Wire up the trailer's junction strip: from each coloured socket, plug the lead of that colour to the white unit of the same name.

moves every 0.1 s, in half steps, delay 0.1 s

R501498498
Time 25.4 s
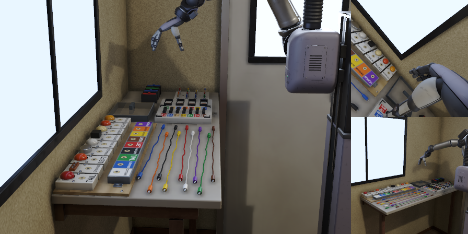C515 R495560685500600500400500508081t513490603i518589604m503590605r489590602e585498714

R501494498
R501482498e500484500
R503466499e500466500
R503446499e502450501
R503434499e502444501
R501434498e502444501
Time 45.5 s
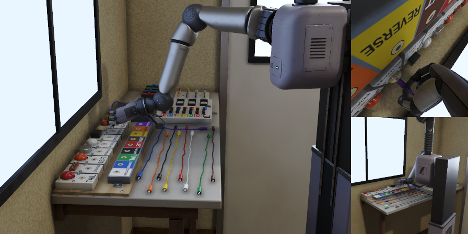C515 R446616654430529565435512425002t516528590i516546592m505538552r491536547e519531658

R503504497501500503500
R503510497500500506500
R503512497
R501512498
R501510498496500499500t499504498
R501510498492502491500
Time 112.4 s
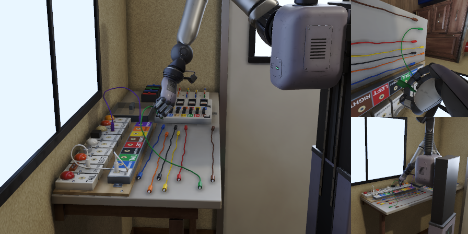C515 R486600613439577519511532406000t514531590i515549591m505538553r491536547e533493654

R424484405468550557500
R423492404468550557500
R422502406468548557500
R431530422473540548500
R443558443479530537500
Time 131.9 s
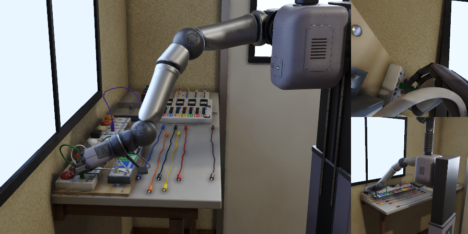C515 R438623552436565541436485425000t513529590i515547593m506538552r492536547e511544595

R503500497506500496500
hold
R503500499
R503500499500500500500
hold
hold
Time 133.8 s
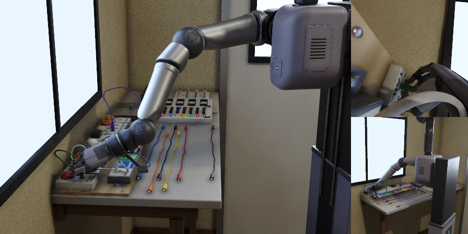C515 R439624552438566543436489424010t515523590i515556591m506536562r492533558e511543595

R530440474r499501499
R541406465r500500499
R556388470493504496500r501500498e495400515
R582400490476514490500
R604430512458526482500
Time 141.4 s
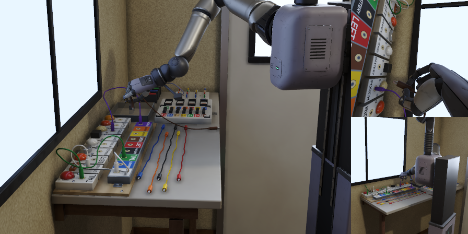C515 R464599645450575542421481441002t514528590i516547592m506538553r491537546e539512674

R437534605549476518500t500507497i500494496e486562510
R455562576533484513500t500508497i501493496e472572501
R471582547521492507500t501509496i502492495e460574488
R481586525t501510495i502491495
R487580513
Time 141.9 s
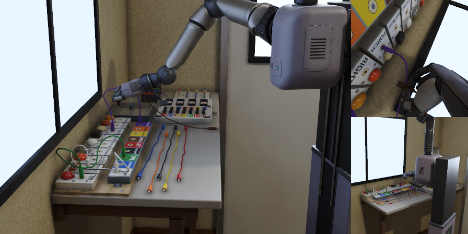C515 R449605669432549555435495424002t514528590i516547591m506538553r491537546e536522675

R492566506t501508496i500493496
R497544501t501504498i498497498
hold
R501506498t502504498
hold
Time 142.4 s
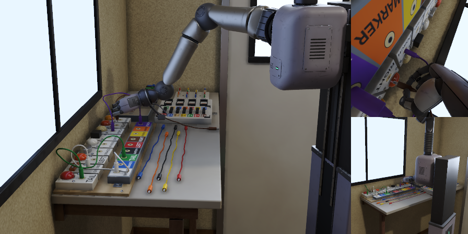C515 R447617671432548556435496424002t513528590i516547591m506538553r491537546e530531671

hold
hold
R500502500491500503500
R500504500484500505500
R502508501484500505500
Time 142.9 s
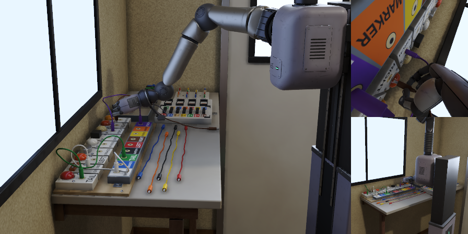C515 R447617671432548555435496424002t514528590i516547591m506538553r491537546e530531670

R500508500
R501510498495500503500
R501508498
R501510498496500499500
R503508499496500494500
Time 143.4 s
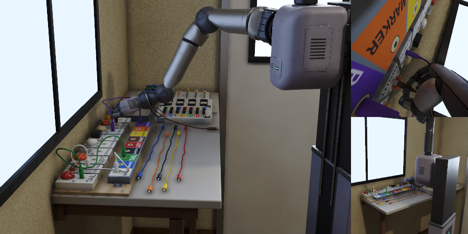C515 R447619671431550552435488425002t514528590i516547591m506538553r491537546e530534671

R503508499489498490500
R503506499486498485500t500505498i501495497
R502506501481496481500t500506498i501494497
R502506501481496481500t501507497i501493496
R502506501486498485500t503509497
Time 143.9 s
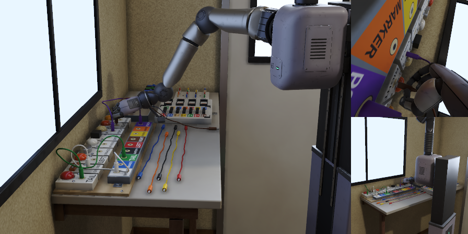C515 R447621671433558547435487425002t512528590i516547591m506538553r491537546e530534671

Rt504510496i502491496
Rt504511495i502490495
hold
hold
hold
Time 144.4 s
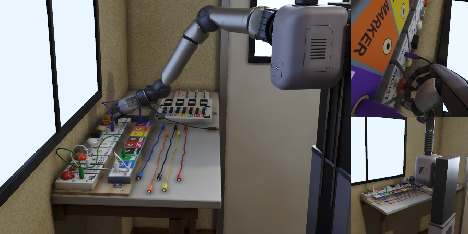C515 R447621671437565543435487425001t512529590i517547592m506538553r491537546e531533672

hold
R503508499497500501500
R504510499497500503500t504517491i501484490m500500501r500499501
R504512499494500504500t506524484i503478482
R504516501
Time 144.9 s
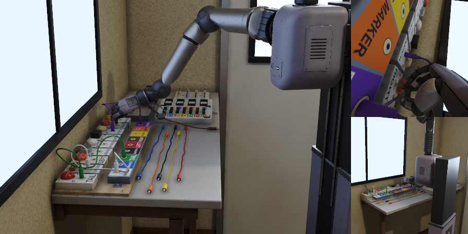C515 R447621671437565542435486425001t512529590i517547592m506538553r491537546e531533672

R504516501495500503500t507524483i505477481
R504518501495500503500m500500499
R504520501494500504500
R504522501494500504500
R502522501495500503500
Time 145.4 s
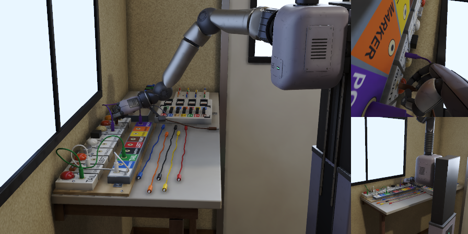C515 R448622671434564540436480426000t510530590i515547592m506538553r491536547e531535672

R502524501496500501500
R502522501499500497500
R501516498503500497500
R501510498507500492500
R501506496510500491500
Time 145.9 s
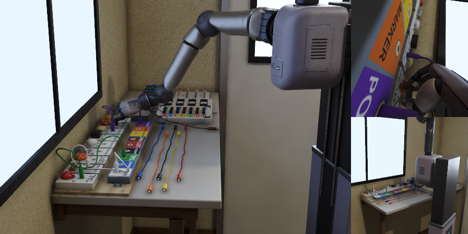C515 R447623671433563538436477426000t510530589i515548592m506538552r491536547e530537671

R499502496510500489500
R499498496510500489500t508524483i506476480e505488504
R501496496
hold
R501498496503498499500t508523484i506477481r500500499
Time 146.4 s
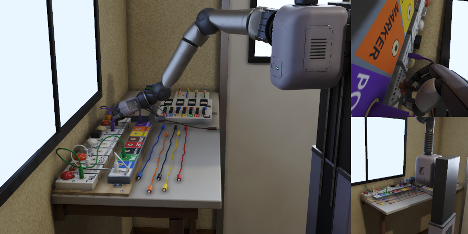C515 R447623671437565542435485425000t510530590i515547592m506538552r491536547e531535671

Rt507520488i505480486m500500499r500501499
Rt506516491i503484489r500501498
Rt505515492i503485490r500501499
Rt506518490i504483488
Rt506520488i504481486m500500501r500500501
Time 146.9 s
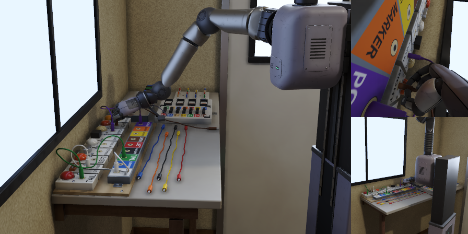C515 R447623671437565542436487425000t511529591i516547592m506538552r491537546e531535672

Rt506521487i504480485
Rt507523485i505478483
Rt508525482i506477480
Rt508526481i506476479
Rt507524483i505478481r500499501
Rt505515491i503488490m500499504r501498503
R503500499500502500500t504500499i500502497m500498507r500499505
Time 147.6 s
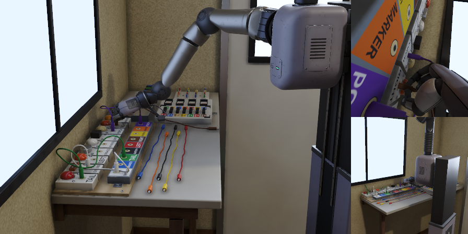C515 R447623671437565542436487425000t511529591i515547593m506538553r491537547e531535672

Rt504494500i499509499m500499506r500498507
Rt504493500i499509500r500498507
Rt503493500i499509500m500500502r500499506
Rt500497500i499503500m500500504r500500505
Rt499500500
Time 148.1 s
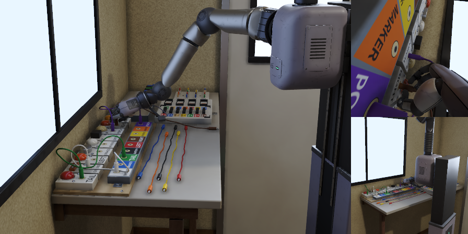C515 R448623671437565543435487425010t515523590i514556591m506536559r491533555e531535672

Rt499501500i500498500
hold
R504488493
R516466484m499501500r501500500
R528438474r501500499
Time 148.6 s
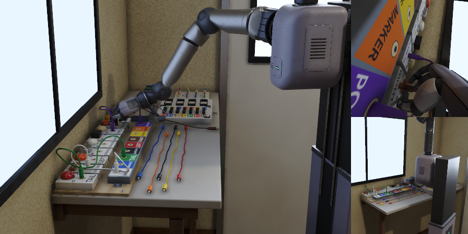C515 R448623671437565543435487425010t514523590i514555591m506536563r491534558e531534672

R539408467501500498500r500500498
R545394467500498494500e582434545
R558408473497496478500e583428536
R570430481494492460500r500500499e566420518
R578458493492488442500
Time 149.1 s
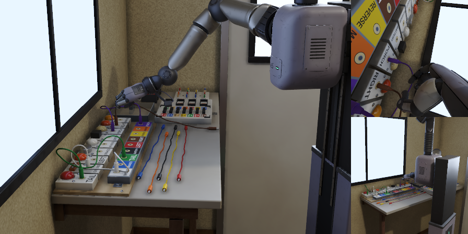C515 R455608666439567543435489425010t514523590i514555591m505537562r492534556e543523679

R587480506490488429500
R590498515489488420500
R592508521490488416500
R595514524488486416500
R599516525488484416500
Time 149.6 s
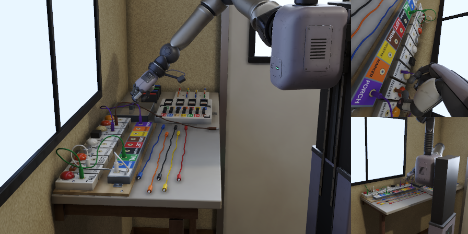C515 R470604666467587535441509420010t514523590i514555591m505537562r492534555e548510678

R607520526484482416500
R618522527481480418500
R633524530473476423500
R651528534467474430500
R663530536457472441500
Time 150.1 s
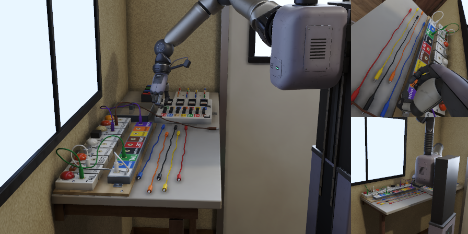C515 R494609671519595524465530411010t514523590i514555591m505537562r492534555e546512678

R671534537451472452500
R662542533451476464500
R642556529455480472500
R606570519467484480500e559612532
R566578510479488489500e583654528
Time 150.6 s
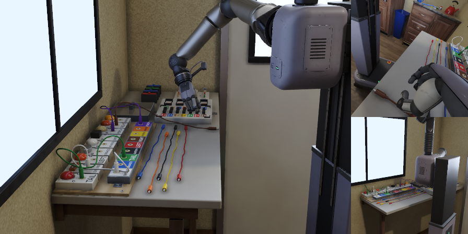C515 R523616678545589504487511401010t514523590i514555591m505537562r492534555e553523683

R534566505489494494500e588650515
R516542503e562606504
R508518503503502499500e534556499
Re515522499
hold
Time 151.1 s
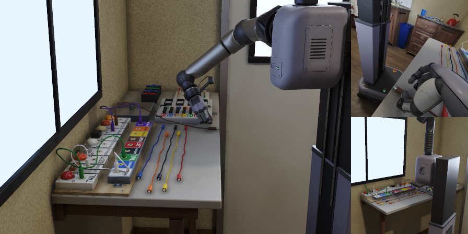C515 R535628680551586496494499400010t514523590i514555591m505537562r492534555e565546687

hold
hold
R501502498
R501514498500504500500
R501528498500506500500
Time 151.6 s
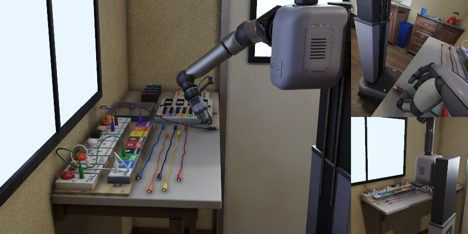C515 R535628680551586496493500400010t514523590i514555591m505537562r492534555e566547687

R499534497
R499534497
R499526497
R501518498
hold
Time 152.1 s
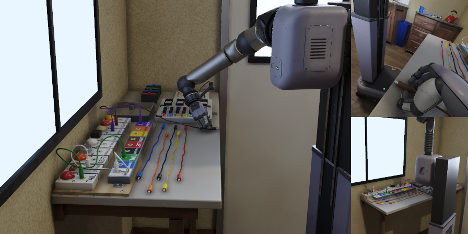C515 R534633680551586495491500400010t514523590i514555591m505537562r492534555e567555685

hold
hold
hold
R501474498i500500501
R502450501
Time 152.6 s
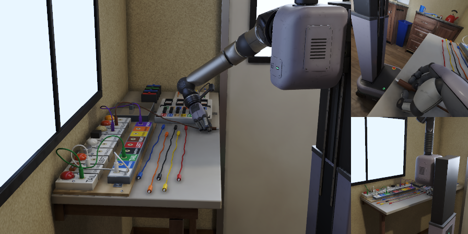C515 R534635680551586495491500400010t515523590i514555591m505537562r492534555e567556684

R501432498e464384519
R500430494e417352504
R499434491e403356488
R497428495
R499418497
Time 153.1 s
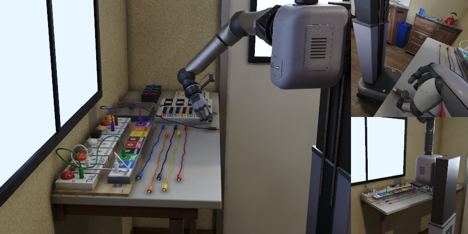C515 R535626680551586495491500400011t515523590i515556592m505537562r492534555e559535686

R500408500496500499500
R501406498489498496500
R496426494473492491500
R491452489460486487500
R491478489453482484500
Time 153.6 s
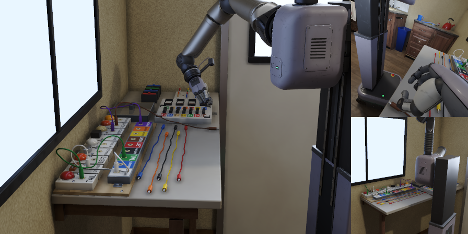C515 R534608679552585492492495400011t515523590i515556592m505537562r492534555e551518682

R494492494455480485500e497588509
R497498497460482488500e470568494
R497502495465482490500
R494508487466480495500e421532465
R491514482469466504500
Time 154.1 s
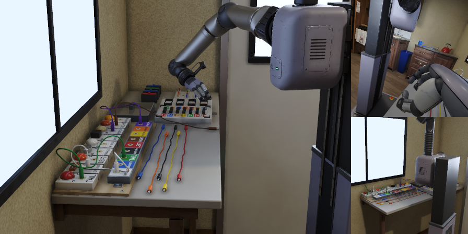C515 R533606678562575476503467406011t515523590i515556592m505537562r492534555e548532683

R490516480471450516500
R490516480480438529500
R491512482491434539500
R492510485500436549500
R494508487509438554500
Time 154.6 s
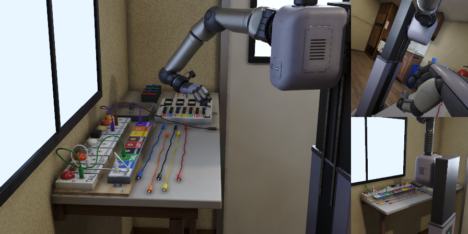C515 R531609675561577483535454418011t515523590i515556592m505537562r492534555e538533677

R496510488512440557500
R498516489512440559500
R498530489511440556500
R497546491510444552500e535480514
R497560491509454541500
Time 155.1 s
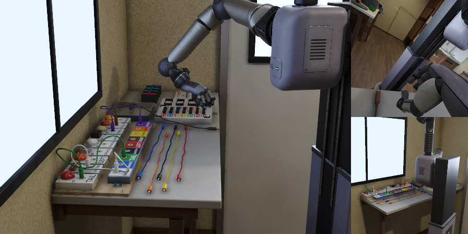C515 R529612674530595508578480440011t515523590i515556592m505537562r492534555e546522680

R496572492505468529500
R497576495502482518500
R499576497
R501570498
R501564498
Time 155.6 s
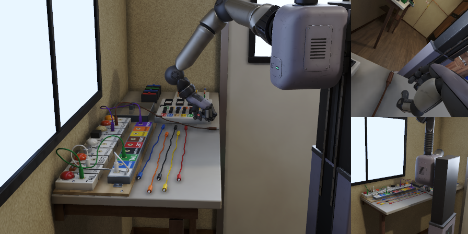C515 R528626673508598515591499458011t515523590i515556592m505537562r492534555e546526681

R501544498
R501526498
hold
hold
hold
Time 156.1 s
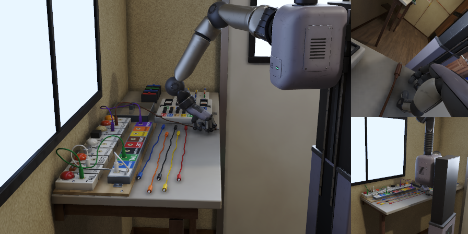C515 R528634673508598516591499459011t515523590i515556592m505537562r492534555e541530679

hold
Rt499496500i499504499
Rt499490501i499510499
Rm500499500
Rt499494500
hold
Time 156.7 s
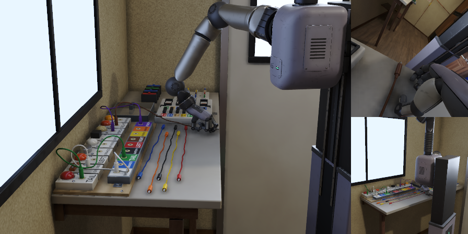C515 R528635673507599515591500459023t514515591i514564591m505537562r492534555e541530679

hold
R501498498
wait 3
R501496498
R501484498
R501468498
R501456498e535482516
R501450498e539482517
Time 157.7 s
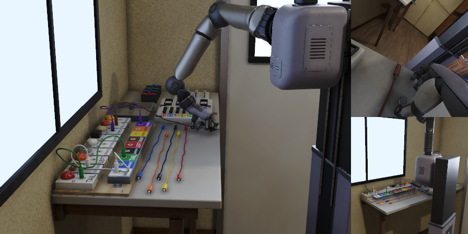C515 R528633673507599515591500459025t513514590i513566591m505536562r492534555e542529679

R501450498e540486518
R501454498
R501468498
hold
hold
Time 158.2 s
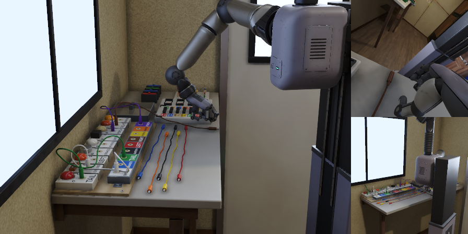C515 R528624673507599515591500459025t513514590i513566591m505536562r492534555e549526682

R501496498
hold
hold
hold
R502500501503514497500t501504500i500496500
R504504506505530491500t501505500i501490500
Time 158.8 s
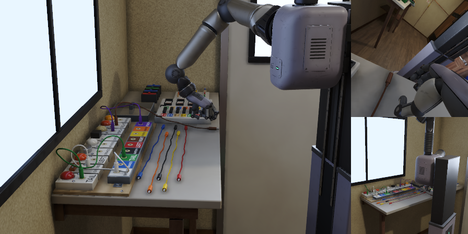C515 R528623673507599515591500459025t513514590i513566591m505536562r492534555e549525682

R508506509509550486500t501504500i501493500
R509508511510564482500i500495500
R511510512511572480500t500501500i500497500
R513510513511576479500t500501500
R512510515511576479500t500503500
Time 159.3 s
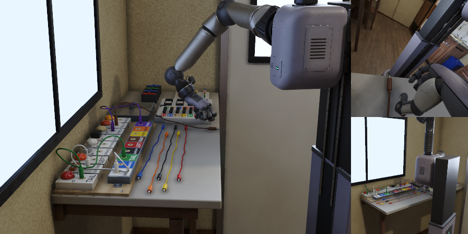C515 R530625675523596516570495429015t514519591i514557591m505536562r492534555e549528683

R512510515513576479500t500504500
R512510515513576479500t500502499i500498499
R512510515513576481500t500506498i501493497m500501498r500500498
R512510515511576480500t500501500i500498500m500501500r500501500
R512510515511572480500t501506499i501495499m500500499r500500499
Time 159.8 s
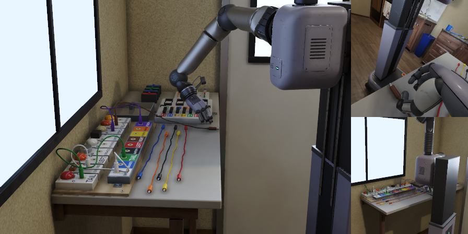C515 R533627678542590506525495403008t514523589i515553590m505536561r492534555e550533683

R511508512510562482500t500499501i499504502m500500502r500500501
R508504509509548486500
R505502504i499504501
hold
hold
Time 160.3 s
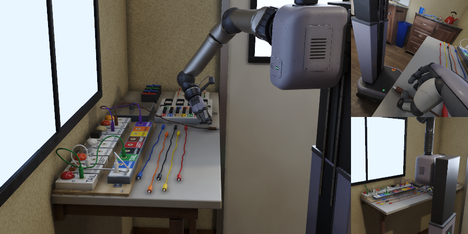C515 R534628680551586495490500401010t514524590i514556592m505537563r492534555e554535685

R501498498500502500500
hold
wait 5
R503496499
hold
hold
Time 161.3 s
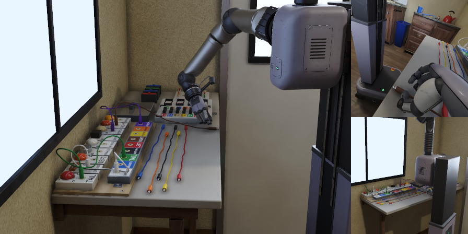C515 R534628680551586494488500401010t514523590i514556592m505537563r492534555e554536685

hold
hold
R501514498500498500500
R499528496
R499536496500496500500
R499536496
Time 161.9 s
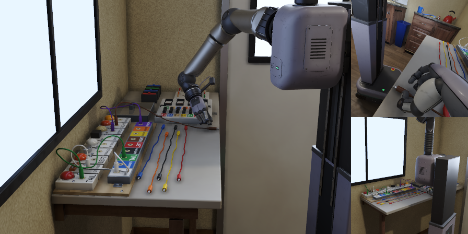C515 R535629680551586494489500401010t514523590i514556592m505537563r492534555e553536684

R499526496
R501518496
hold
hold
hold
